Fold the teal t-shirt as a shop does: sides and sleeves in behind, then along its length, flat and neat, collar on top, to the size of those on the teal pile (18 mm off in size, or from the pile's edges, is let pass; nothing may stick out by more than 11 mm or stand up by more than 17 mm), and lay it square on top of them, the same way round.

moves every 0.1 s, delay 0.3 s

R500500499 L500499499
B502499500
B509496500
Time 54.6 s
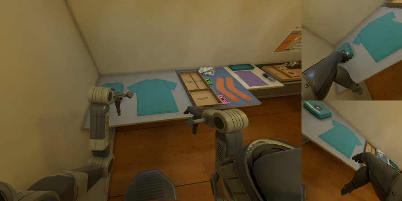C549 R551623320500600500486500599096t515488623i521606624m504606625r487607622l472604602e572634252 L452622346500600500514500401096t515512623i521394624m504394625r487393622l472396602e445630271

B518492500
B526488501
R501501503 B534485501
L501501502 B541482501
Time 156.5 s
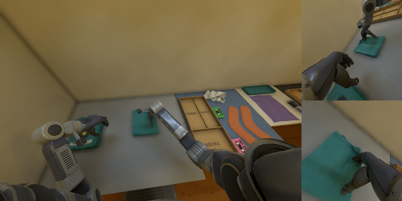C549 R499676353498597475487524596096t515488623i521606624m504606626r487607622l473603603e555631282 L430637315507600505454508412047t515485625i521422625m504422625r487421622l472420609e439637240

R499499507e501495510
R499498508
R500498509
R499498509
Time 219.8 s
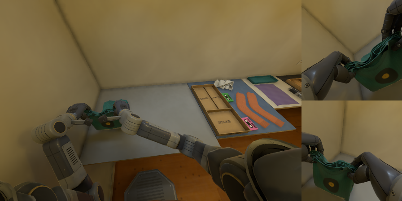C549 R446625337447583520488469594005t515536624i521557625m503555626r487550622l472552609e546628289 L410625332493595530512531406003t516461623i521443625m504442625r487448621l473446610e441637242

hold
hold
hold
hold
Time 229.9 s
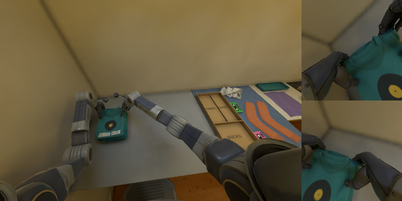C549 R443665363455582464488534593054t515512624i521581625m504582626r489582620l472584609e531612306 L406666358501594466512466407052t515487624i521420625m504420625r487419622l472418609e423622277

R502502499500500501500
R502503499501500501500r498507502 L501499500502500501500
R502503500502500500500r498507502 L501499500503500501500
R502503500503500500500r497507502 L501500499503500500500
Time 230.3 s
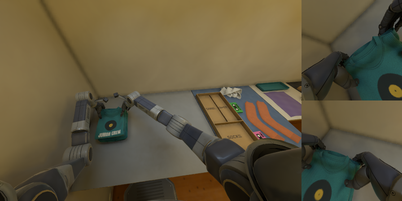C549 R443665363454582465488533593054t515512624i521581625m504582626r488584620l473584609e532612306 L406666358501594466512466407052t515487624i521420625m504420625r487419622l472418609e423622277

R502503500503500501500 L500499500503500500500
R502503500502500501500 L500499501503500501500
R502503501502500500500r498507501 L501500501503500501500
R502503501503500500500 L501500501503500500500
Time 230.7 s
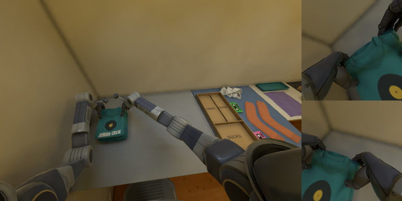C549 R443665364454583469487529595054t515512624i521581625m504582626r487583622l473584609e533613306 L406666359501595470512470405052t515487624i521420625m504420625r487419622l472418609e424624275

R502503501503500501500 L500499502503500500500
R502503502502500501500r499507500 L500499502503500501500
R502503503502500501500 L500499502503500501500
R501503503503500500500r499506500 L501499503504500500500
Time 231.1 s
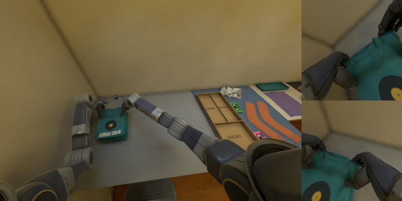C549 R443665364453584473487524596054t515512624i521581625m504582626r487583622l473584609e534614305 L406666360500597475513475404052t515487624i521420625m504420625r487419622l472418609e424625274

R500500503503500501500r501498500 L501499503504500500500
R501498502503500501500r501494499 L500499502503500500500
R501499502503501501500 L500499502503500501500
R500499503503500501500r501497500 L501500503503500501500
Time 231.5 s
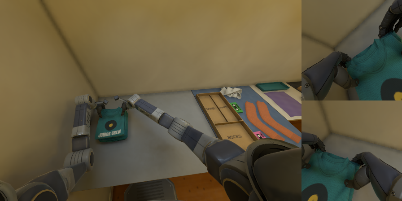C549 R443666366453585476487521597054t515512624i521581625m504581626r486588622l473584609e534614304 L405666361499598480513480403052t515487624i521420625m504420625r487419622l472418609e425626272

R501500502503500500500 L501500503503500500500
R501499501
L501499499
hold
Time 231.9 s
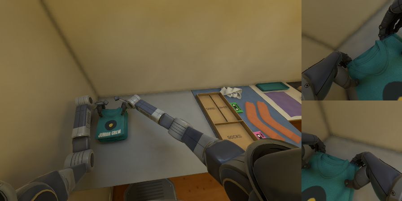C549 R443666368452585480487516598055t515512624i521581625m504582626r488583622l473584609e534615304 L405666363499599484513484402052t515487624i521420625m504420625r487419622l472418609e425626271

hold
R501499501501500500500t500493500i500508500m500507500r500507500l500504500 L501499501501500501500t500507500i500492500m500492500r500492500l500492500
R501499502502500501500t500490500i500510500m500510500r500509500l500507499 L501499502502500501500t500511500i500488500m500489500r500488500l500490499
R500499502503500501500 L501499503503500500500
R501500502503500500500l500504499 L500498502503500500500l500497499
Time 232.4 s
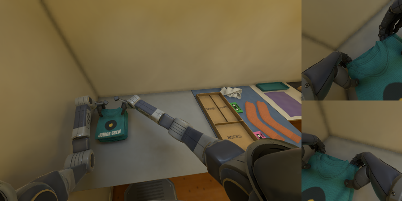C549 R443666368452586480487516598055t515512624i521582625m504582626r488583622l473585609e534615304 L405666363499599484513485402053t515487624i521420625m504419625r487419622l472417609e425626271

R500499502503500500500l500503499 L500499502503500501500i500499500m500498500r500499500l500498499
R500499502503500501500 L501499502503500501500
R501499501503500501500 L501499501503500500500
R502500501503500500500 L501499501503500500500
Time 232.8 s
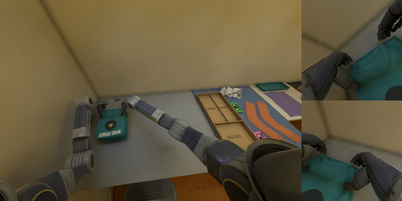C549 R443666369452586484487512599074t515502624i521591625m504591626r488591622l472592608e534615303 L405666365498599488513489401074t515498624i521408626m504409625r487408622l472407608e426627270

R501499501503500500500 L501499501
R500499500503500500500 L501499501502500501500
R500500499502500501500 L500500500503500501500
R501502499502500501500 L501502499503500500500
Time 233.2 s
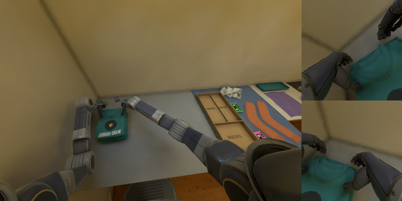C549 R443666371451586487487507599074t515502624i521591625m504591626r488591622l472594608e534616303 L405666366498600492513493401075t515498624i521408626m504408625r487408622l473409609e426627270

R502504500503500500500 L501503499503500500500
R501505499 L501504499
R501504499502500501500 L501504500502500501500
R501504500502500501500t500501500 L501504500502500501500
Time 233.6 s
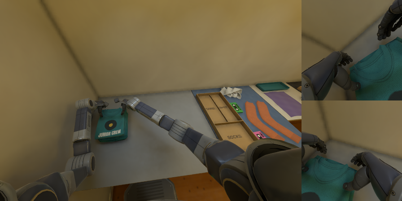C549 R442667371451587491487503599074t515502624i521591625m504591626r488591622l472594608e535616302 L405667366497600496513497401075t515498624i521408626m504408625r487408622l473409609e427628268

R501504500502500500500 L501504500
L501504500501500500500t501497501
R500503500 L501504501
R501503500t497503501 L501504501t501495501
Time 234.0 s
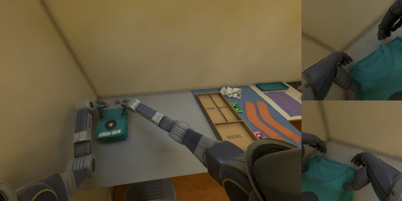C549 R442668372450586493487501599076t516500624i521591625m504591626r488591622l472594608e534617302 L404668367496600499513499401077t514500624i521408626m504408625r487408622l473409609e427629268

R501503500 L501504502
R501503500t497504501 L501503502t502493501
R502503501t496505500 L501503503t502492501
L502503504t503491501
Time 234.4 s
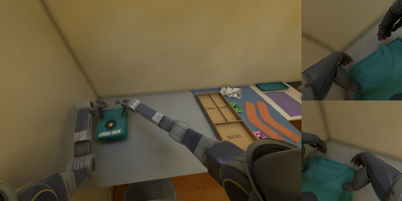C549 R442668372450586493487500599076t517500624i521591625m504591626r488591622l472594608e534617303 L405668368496600499513500401079t514502624i521408626m504408625r487408622l473409609e427628269

R503503501 L502503504t503490501
R503503502t495506500 L502503504t503489501
R504503502 L502503504t503488501
R504503502 L503503505
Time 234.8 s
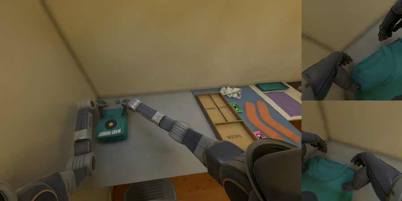C548 R443668373450586493487501599076t517500624i521591625m504591626r488591622l472594608e535617303 L405668370496600499513499401079t514502624i521408626m504408625r487408622l473409609e427628270

Rt494507500 Lt503488501
Rt493507500 Lt504487501
hold
Rt492507500 Lt504487501
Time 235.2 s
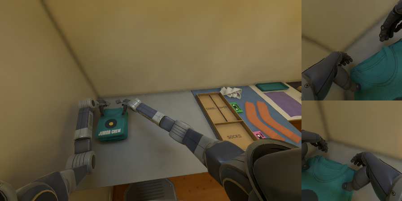C548 R443668373450586493487500599076t517501624i521591625m504591626r488591622l472594608e535617303 L405668371496600499513499401078t514501624i521408626m504408625r487408622l473409609e427627271

Lt504487501
Lt504487501
Rt492507500 Lt504487501
Rt491507499
L501504501
Rt491507499 L500503503t504488501
R503503501
L501503503
R503502501t492506500 L501503502
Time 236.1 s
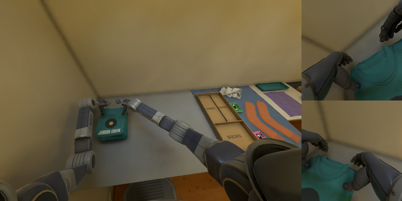C548 R443668373450586493487501599074t516502624i521591625m504591626r488591622l472594608e535617303 L405668372496600499513499401075t515498624i521408626m504408625r487408622l473409608e426627272

R502501501 L501502501t502490500
R502499501 L500499501t501490500
R502497500 L500497501
R502492500t495504500 L500492500501500500500t500494500
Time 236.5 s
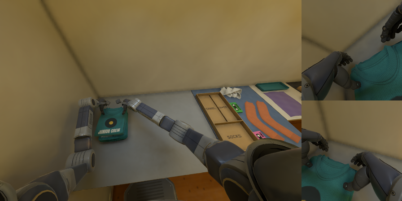C548 R443668373450586493487501599073t514503624i521591625m504591626r488591622l472594608e535617303 L405667373496600499513499401073t517497625i521408626m504408625r487408622l473408608e426626272

R502488499t498502501e504497504 L501487498t499497500
R501485498t500500501 L501484498t498501500
R501484498t505496500 L501485498t498507500
R501485497t506495500 L501485497t498509500
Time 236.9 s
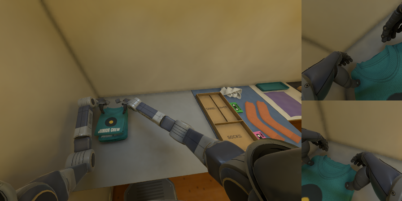C549 R444665373450587493487500599069t508507624i521591625m504591626r488591622l472594608e537616302 L405665372497600499513500401066t517489625i521408626m504408625r487408622l473408608e426626271

R501486495 L501486494
R501487492 L501487491
R501487489t501499500 L501488488
R502487486 L502488483
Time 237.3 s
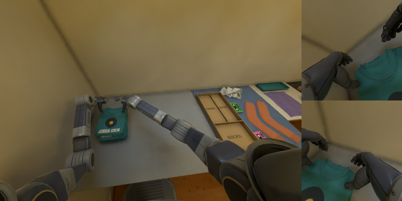C549 R444659372450587494487500599073t513504625i521591625m504591626r488591622l472594608e538616303 L405659371496600500513500401073t515496625i521408626m504408625r487408622l473408608e426626271

R503487482 L503487480
R503487480 L504487478
R503487479 L504488475
R503488477 L503488473
